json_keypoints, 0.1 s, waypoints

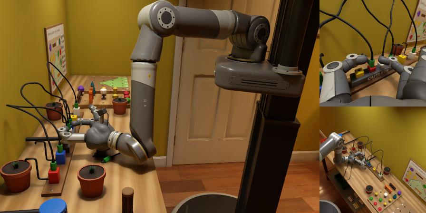R 642 317 83, 99 -16 6, -16 -99 0, 27, tips 0 -26 158, 30 124 157, 0 24 160, -30 124 158. Camera 190 1060 481, 17 -92 -35, -98 -20 6
{"arm": {"points": [523.8, 336.5, 76.3, 645.9, 340.6, 83.2, 638.3, 294.0, 83.0], "thumb": [0.0, -26.4, 157.7], "index": [30.3, 124.1, 157.2], "middle": [0.0, 24.2, 159.9], "ring": [-30.3, 123.7, 157.9]}}

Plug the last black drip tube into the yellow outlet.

{"arm": {"points": [511.8, 337.3, 84.6, 633.7, 340.9, 92.0, 626.3, 295.1, 91.8], "thumb": [0.0, -25.5, 157.6], "index": [30.3, 124.2, 157.3], "middle": [0.0, 24.1, 160.0], "ring": [-30.3, 125.1, 157.3]}}
